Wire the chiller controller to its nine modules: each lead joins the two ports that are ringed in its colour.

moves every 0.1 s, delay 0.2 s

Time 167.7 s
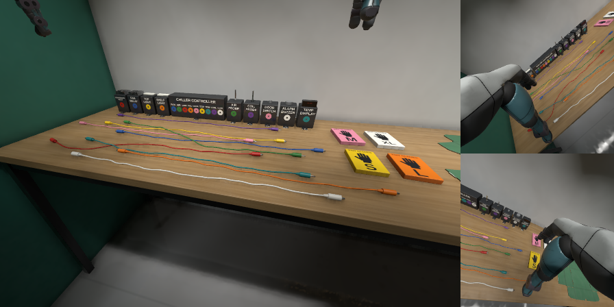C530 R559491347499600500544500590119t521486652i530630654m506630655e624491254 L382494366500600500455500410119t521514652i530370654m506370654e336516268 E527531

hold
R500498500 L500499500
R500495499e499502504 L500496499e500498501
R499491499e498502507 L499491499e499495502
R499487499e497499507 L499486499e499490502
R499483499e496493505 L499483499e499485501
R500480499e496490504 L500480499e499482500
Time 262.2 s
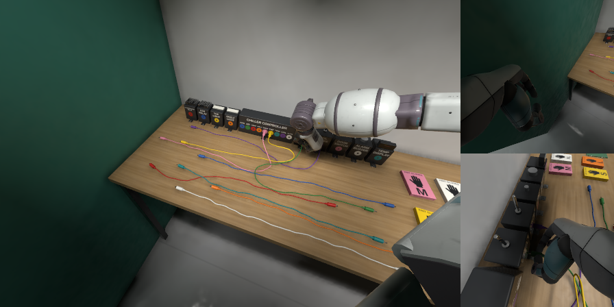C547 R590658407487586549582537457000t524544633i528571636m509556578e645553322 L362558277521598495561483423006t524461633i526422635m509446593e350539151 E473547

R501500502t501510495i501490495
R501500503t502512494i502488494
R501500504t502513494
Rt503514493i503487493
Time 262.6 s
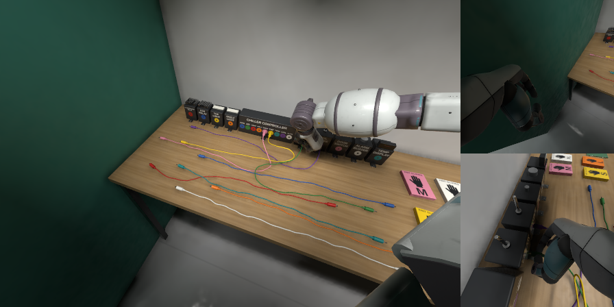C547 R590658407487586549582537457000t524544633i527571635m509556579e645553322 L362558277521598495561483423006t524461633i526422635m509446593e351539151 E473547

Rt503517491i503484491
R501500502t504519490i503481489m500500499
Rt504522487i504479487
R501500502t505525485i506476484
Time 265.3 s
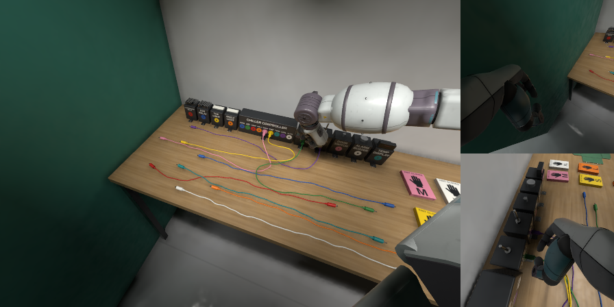C547 R588646402487586550583537458006t523540633i526578636m509555584e650550317 L362558277521598495561483423006t524461633i526422635m509446593e350539151 E473547

R442494504501485496500m500499505e475502529
R441498509502483496500m500499503
R442500511502483496500
R443500510502483496500
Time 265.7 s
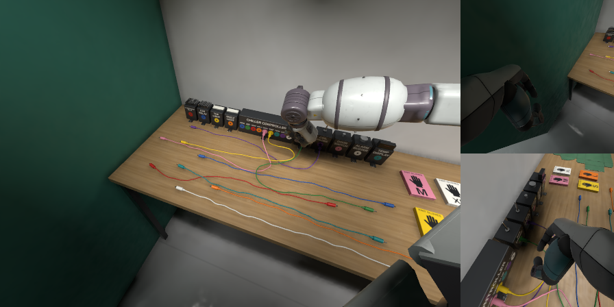C547 R568639399482585549590534474006t524540633i526578636m509554591e641551327 L362557277521598495561483423006t524461633i526422635m509446593e351539151 E473547

R443500510502483497500
R442500510502482497500e465503527
R442500511503482497500
R442500511503483496500
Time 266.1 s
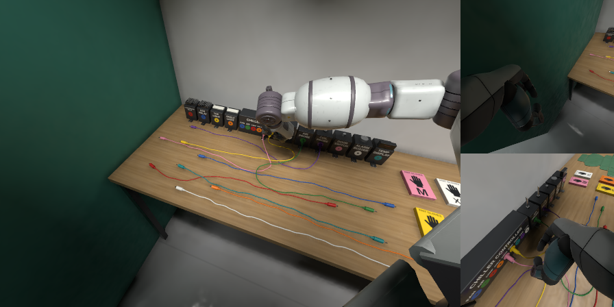C547 R545639404475586545596529497006t524540633i526578636m509554592e627553339 L362557277521598495561483423006t524461633i526422635m509446593e350539152 E473547

R443500510503483496500
R443500510502483496500
R443500511502483497500e461500519
R443499511503483497500e460499518
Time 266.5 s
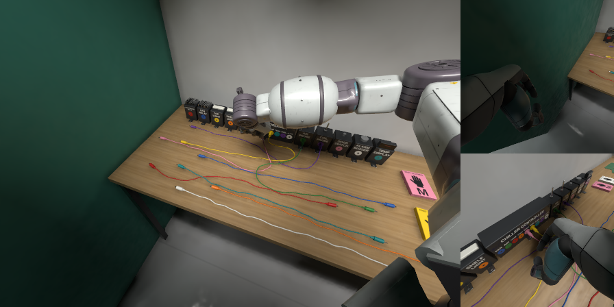C547 R521639408469586541595523522006t524540633i526578636m509554592e611555348 L363557277521598495561483423006t524461633i526422635m509446593e351539151 E473547

R443499511503482497500e461499516
R443501510503482496500
R443499511503483496500
R443499511503483497500
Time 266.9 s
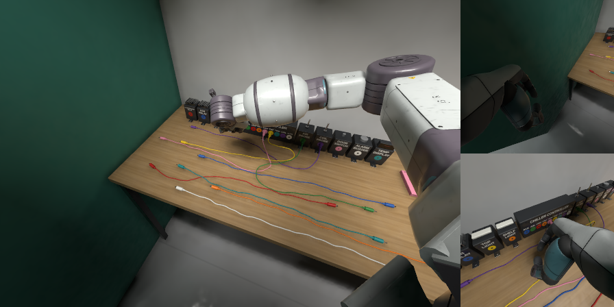C547 R494639413464587535586516548006t524540633i526578636m509554592e594555355 L363557277521598495561483423006t524461633i526422635m509446593e351539151 E473547

R443500511502483497500
R443500511502483497500
R442500511503483497500e458497507
R443499511503482497500
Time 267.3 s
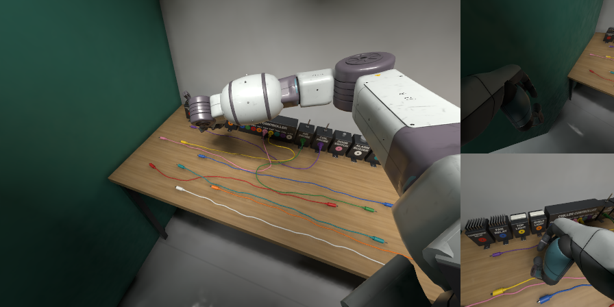C547 R473639416462588528575511566006t524540633i526578636m509554592e577556359 L363557277521598495561483423006t524461633i526422635m509446593e350539151 E473547

R443499512503482497500
R444500512503483497500
R444503511503484497500
R447507511502485497500
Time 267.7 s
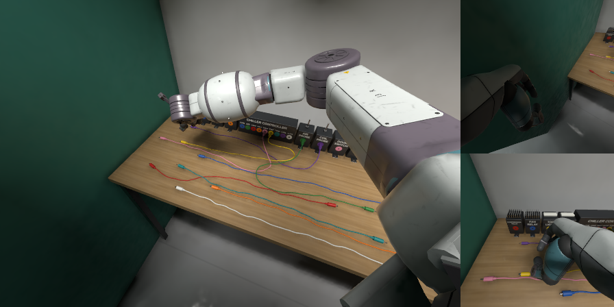C547 R446639421460589521554505584006t524540633i526578636m509554592e559555361 L362558277521598495561483423006t524461633i526422635m509446593e350539151 E473547

R453517509502487497500
R462526508502490498500
R476535506502494500500
R488539505
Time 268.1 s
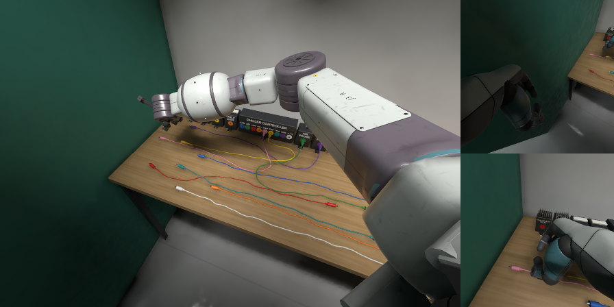C547 R426645425461591515537501593006t524540633i526578636m509554592e541559359 L363558277521598495561483423006t524461633i526422635m509446593e351539152 E473547

R496535503
R497526502500500501500
R499514502
R500506500500500500500
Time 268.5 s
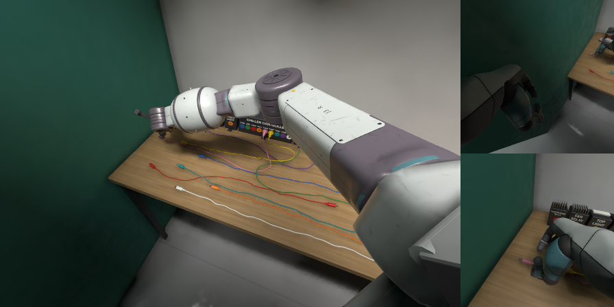C547 R422658426460591515535500594006t524540633i526578636m509554592e535567357 L362557277521598495561483423006t524461633i526422635m509446593e350539151 E473547

R501500500
hold
hold
hold
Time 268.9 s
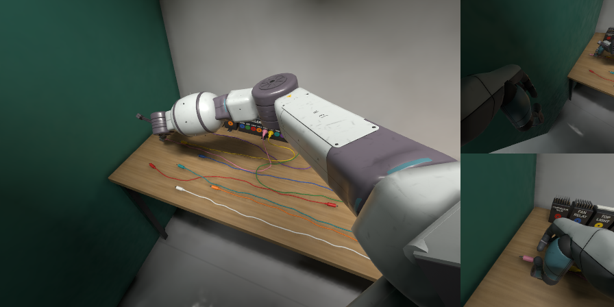C547 R422660426460591515535500594006t524540633i526578636m509554592e535568357 L362557277521598495561483423006t524461633i526422635m509446593e351539151 E473547

R492506502500499500500
R486511504500497500500
R485515504500497500500
R492514504
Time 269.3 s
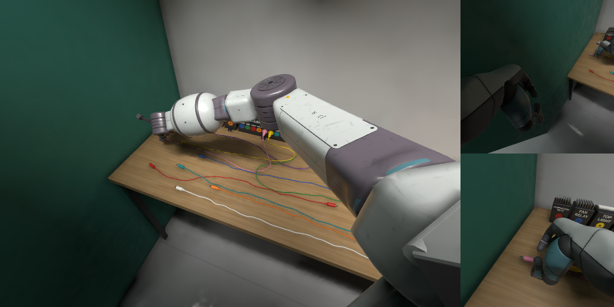C547 R419662427460591514533500594006t524540633i526578636m509554592e531570356 L362557277521598495561483423006t524461633i526422635m509446593e350539151 E473547

R496514500500499500500
R500511500
R500506500
hold
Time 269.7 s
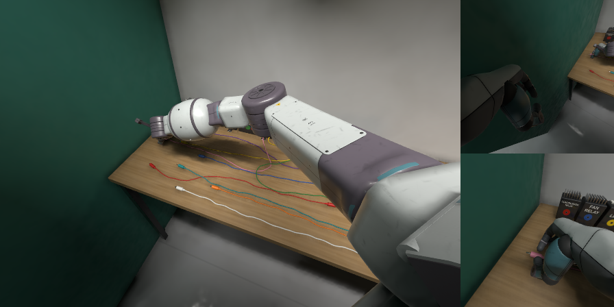C547 R417667428460591513531500595006t524540633i526578635m509554592e528573354 L362557277521598495561483423006t524461633i526422635m509446593e350539152 E473547

hold
Rt500499501i500499500
Rt500500501i500498500
Rt500504501i501495500
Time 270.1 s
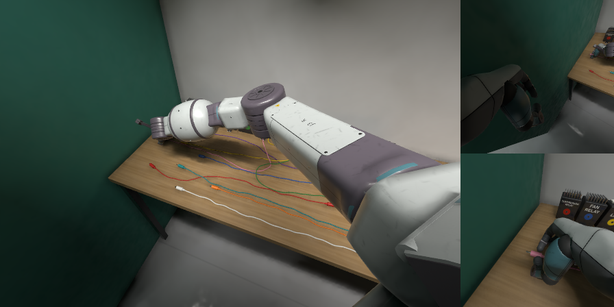C547 R417667428460591513532500595006t524540633i526577635m509554592e528573354 L362558277521598495561483423006t524461633i526422635m509446593e350539152 E473547

hold
Ri500495500
Rt499498500i500499500
Rt500502499i501496498m500500499
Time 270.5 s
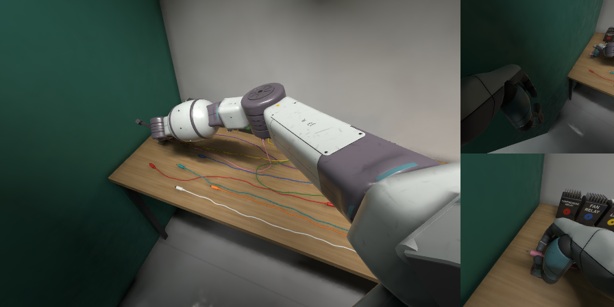C547 R417667428460591513531500595001t525543633i527573636m509554592e528573354 L362557277521598495561483423006t524461633i526422635m509446593e350539152 E473547

Rt500506497i501493496m500500496
Rt501510496i502491495
Rm500500496
Rt501510496i502491496m500500496
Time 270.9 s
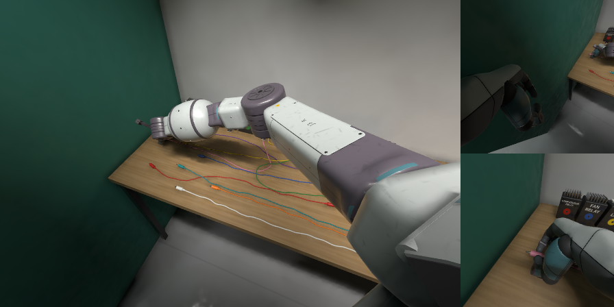C547 R417667428460591513532500595000t525543632i527571634m509554589e528573354 L362557277521598495561483423006t524461633i526422635m509446593e350539152 E473547

Rm500500496
Rm500500496
Rm500500496
hold
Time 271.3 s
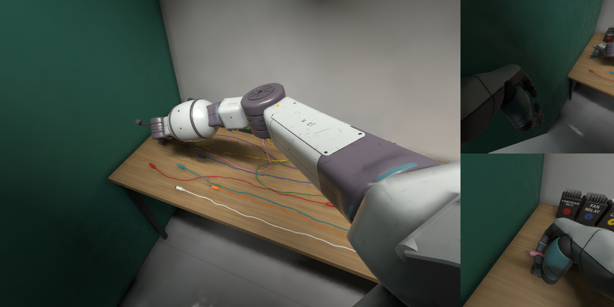C547 R417667428460591513532500595000t525543632i528571635m509554585e528573354 L362557277521598495561483423006t524461633i526422635m509446593e350539152 E473547

R500501500m500500496
R500497500
R500492501
R500483501t500507497i500494497m500502498
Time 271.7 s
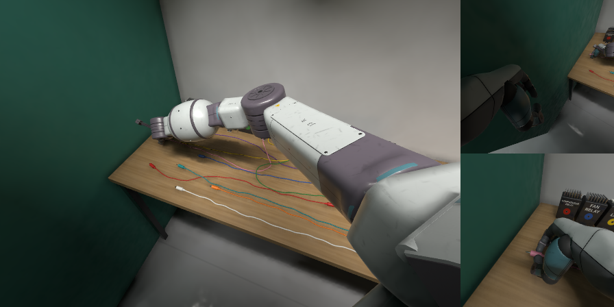C547 R417667428460591513532500595000t525543632i528571635m509554580e528573354 L362557277521598495561483423006t524461633i526422635m509446593e350539151 E473547

R500477500t500504499i500497499
R500472500e506481506
R501474500500500500500
R500482500t501505498i501495497
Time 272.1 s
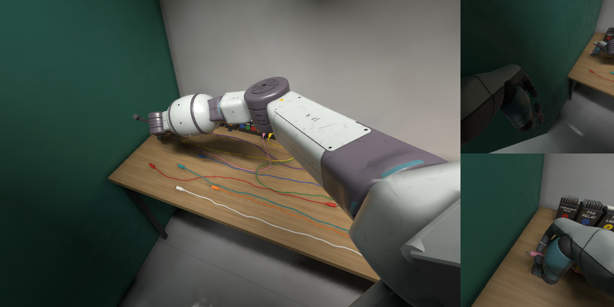C547 R417659428460591513532500595000t524543633i527571635m509556578e530568356 L362557277521598495561483423006t524461633i526422635m509446593e350539151 E473547

R500494500t501504499i501496498
hold
Rt501504498i500496498
hold
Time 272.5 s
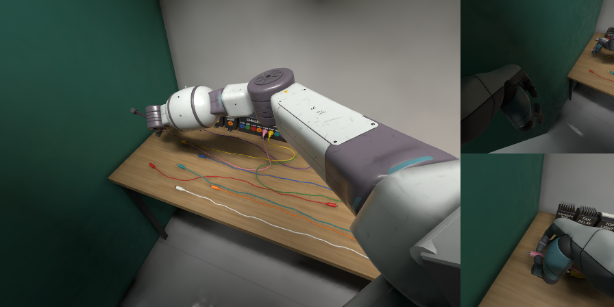C547 R417654428460591513532500595000t524543633i528571635m509556578e531565356 L363557277521598495561483423006t524461633i526422635m509446593e350539151 E473547

R502498499
R510493497500502501500
R522486494499505501500
R537478490499509502500
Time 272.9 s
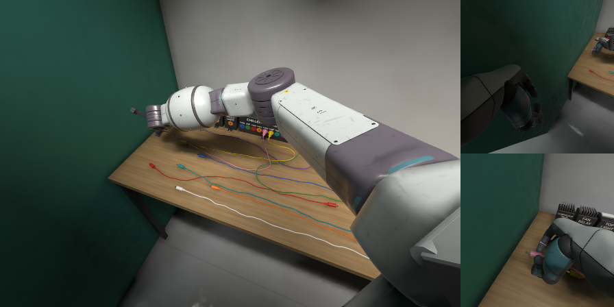C547 R418653427460590514532500595000t524543633i527571635m509556578e533564357 L363557277522598495561483423006t524461633i526422635m509446593e351539151 E473547

R547472486498511502500t501506498i501495498
R552469485498512503500i501494497
R553467485498512503500t501508497i501493496
R553469485497512502500i502492496
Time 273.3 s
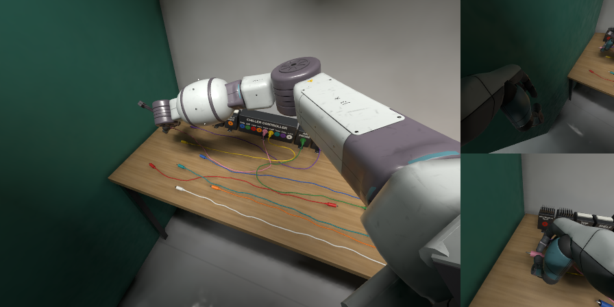C547 R438640422458589519548503588000t524543633i527571635m509556578e551558360 L362557277522598495561483422006t524461633i526422635m509446593e350539151 E473547

R552468486497512502500t502510496i502491495e545479500
R552469485497513502500
R553468485497513502500t502511495i502490495
R553469485497512502500
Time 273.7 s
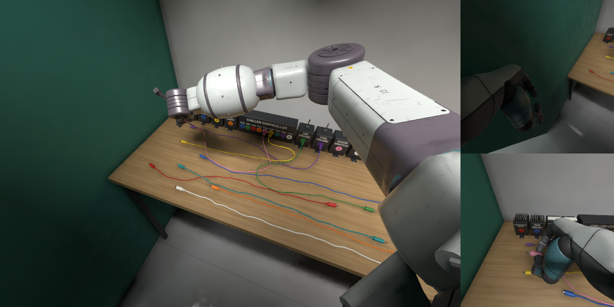C547 R457629417458588524560507579000t525544633i528571635m509556578e571550360 L363557277522598495561483422006t524461633i526422635m509446593e351539151 E473547

R553469485498512502500
R555472484498513502500
R556474484497513502500e546487486
R557478484497513502500e546489484
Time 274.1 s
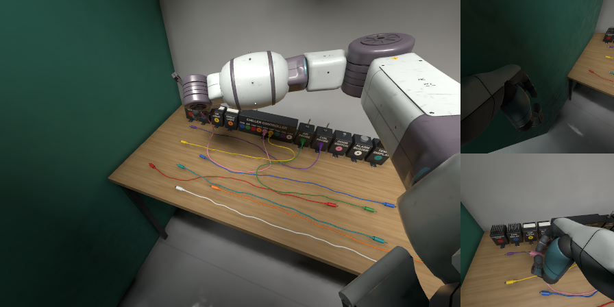C547 R479616410460587529573511567000t525544633i529571635m509556578e590545357 L363557277522598495561483422006t524461633i526422635m509446593e350539151 E473547

R558480484498513502500e545491482
R559486483498513502500e547495479
R559488483498513503500
R560492483499512503500
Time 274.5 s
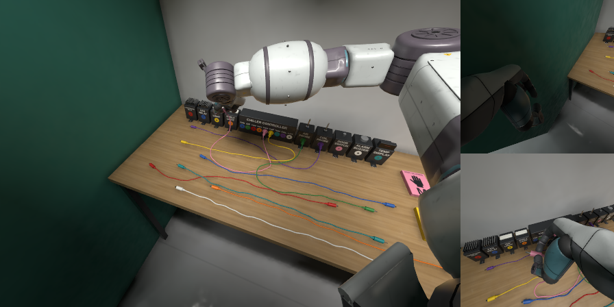C547 R503608404462586534583516553000t525544633i529571635m509556578e610541349 L363557277522598495561483423006t524461633i526422635m509446593e351539151 E473547

R562497483499512502500
R562502484499513502500
R561505486499513502500
R561510488499512502500
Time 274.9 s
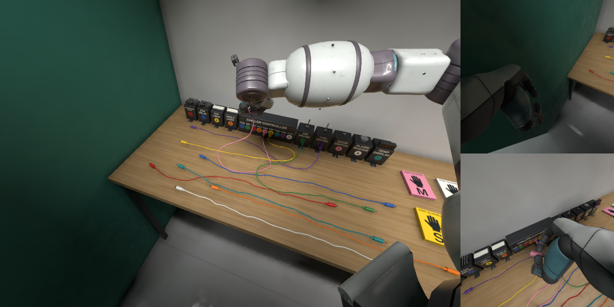C547 R527606397465584540590520538000t525544633i529571635m509556578e629542337 L362557277522598495561483422006t524461633i526422635m509446593e350539151 E473547

R561514490499511502500t502509496i500491496
R560519491499511502500t502506498i500494498
R559522492500511502500t502505498i500495498
R558524491500510502500
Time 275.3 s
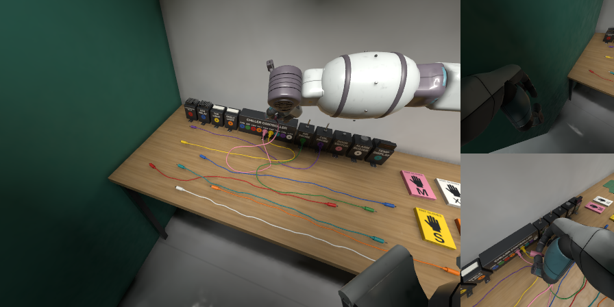C547 R555613393469584545595524520000t525544633i527571636m509556578e646545322 L362557277522598495561483422006t524461633i526422635m509446593e350539151 E473547

R556526490500509501500
R555527488501509501500
R554528486501509501500
R554528484500509502500
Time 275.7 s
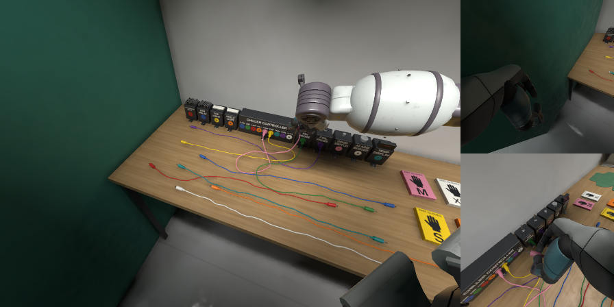C547 R578624388473582550596526508000t526544633i527571636m509556578e658546306 L362557277522598495561483423006t524461633i526422635m509446593e351539151 E473547

R553528482500509502500e520500460 Le500499500
R552528479501509502500
R551528478501509502500t501505498
R550529475500509502500
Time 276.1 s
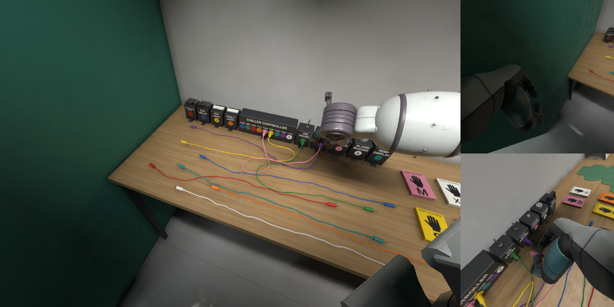C547 R597634382477581553596529498000t526544633i527571636m509556578e667545289 L363557277522598495561483423006t524461633i526422635m509446593e351539151 E473547

R547529477500509502500
R541532486498512503500e505500485
R534535499495514505500e498504504
R523534514492515506500t501507497i501494497e492506523
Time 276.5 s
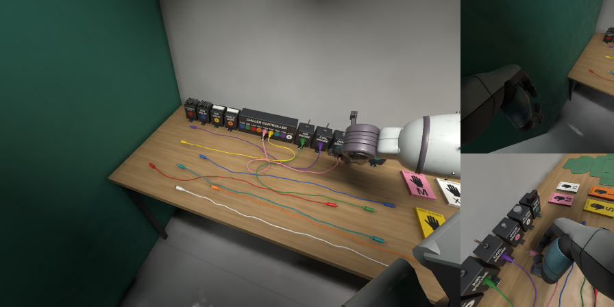C547 R619648374482581556592533481000t526543633i527571636m509556578e671544278 L362557277521598495561483422006t524461633i526422635m509446593e350539152 E473547

R515530523491515506500t501508497i501492496e488506533
R507517524493512505500t501509496e489505529
R506506518495508503500t501510496i501490495
R504499511497503502500t502511495i502489494
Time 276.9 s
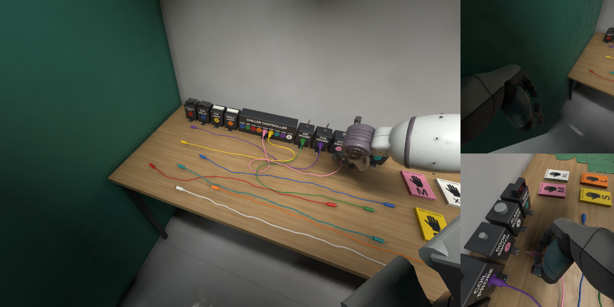C547 R625658381486585551584537461000t525544633i527571636m509556578e668545287 L363557277521598495561482423006t524461633i526422635m509446593e351539151 E473547

R503499506t502509496i502491495
R501500503t501506497i501494497
R501500503500500499500t501504498i501496498
hold
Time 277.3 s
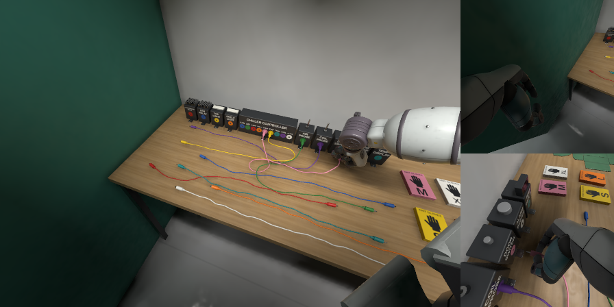C547 R626658384485586549583538459000t525544633i527571636m509556578e667546290 L362557277521598495561483423006t524461633i526422635m509446593e350539151 E473547

Rt501505498
hold
hold
R501500505
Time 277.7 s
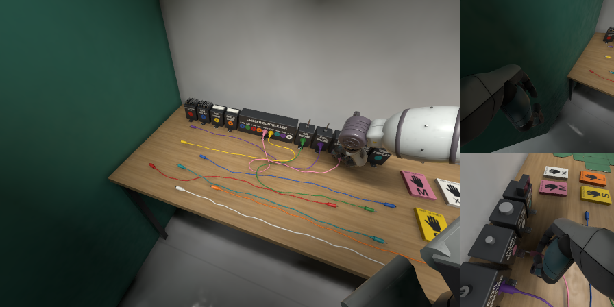C547 R626658384486586549583537459000t525544633i527571636m509556578e667546290 L363557277521598495561483423006t524461633i526422635m509446593e351539151 E473547

R503501510500499500500
R504501513
R504501512501499500500
R503500511501499500500
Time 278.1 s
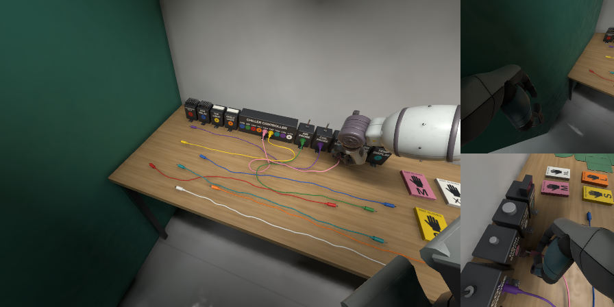C547 R627658387485586549584537460000t525544633i527571636m509556578e666546292 L363557277521598495561483423006t524461633i526422635m509446593e351539151 E473547

R503500509
R503500507
R502500505
R501500503
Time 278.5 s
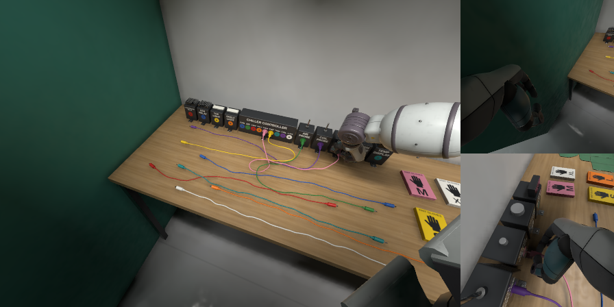C547 R628658392485586549584537461000t525544633i527571636m509556578e665546294 L363557277521598495561483423006t524461633i526422635m509446593e351539151 E473547

hold
hold
Rt501506498i501494497
Rm500500501
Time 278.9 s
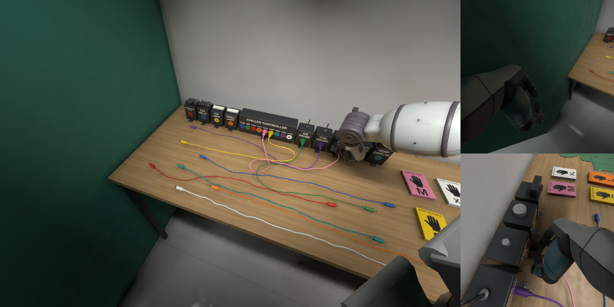C547 R628658392485586550584537461000t525544633i527571636m509556578e665546294 L363557277521598495561483423006t524461633i526422635m509446593e351539151 E473547

R500500501t502510496i502490495m500499502
R500500502t503515493i503485492
R501500503t503518491i503483490
R502500505t503520489i503481488m500500499
